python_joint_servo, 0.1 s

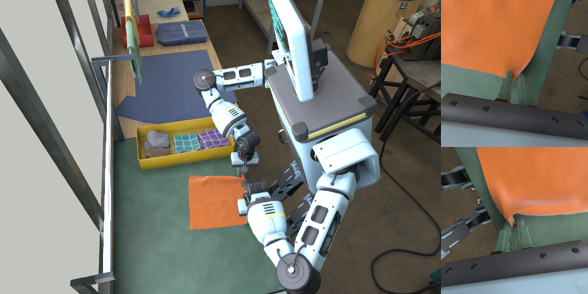R joints 105 13 -116 129 63 -75 35, 267 -37 23, 7 1 -100, 100 -6 7, 11. L joints 84 51 -96 139 58 -85 -3, 283 187 24, 0 -1 -100, -100 5 0, 12. Torso joints 445. Base. Camera 522 714 1086, -14 -65 -75, -98 19 2
right.servo_j([1.840, 0.232, -2.027, 2.256, 1.094, -1.314, 0.616])
right.gripper.move(0.011)
left.servo_j([1.473, 0.898, -1.669, 2.425, 1.009, -1.486, -0.059])
left.gripper.move(0.012)
torso.move(0.445)
base.move(0.000, 0.000, 0.000)

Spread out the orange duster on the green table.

right.servo_j([1.836, 0.238, -2.021, 2.253, 1.115, -1.314, 0.618])
right.gripper.move(0.033)
left.servo_j([1.471, 0.903, -1.670, 2.431, 1.006, -1.486, -0.058])
left.gripper.move(0.034)
